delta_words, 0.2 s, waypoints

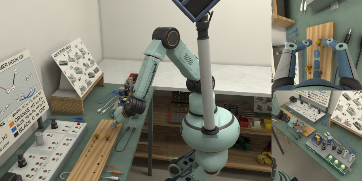R -123 744 1203, -47 68 57, 44 73 -52, 31, tips 0 -23 147, 21 12 147, -21 12 147. Base. Camera 1668, -1 42 91, 100 1 0

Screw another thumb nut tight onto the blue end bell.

R left 2 up 4 away 1 tipnear 10 tipright 8 open 1t500499500i500500500m500500500 B500500500
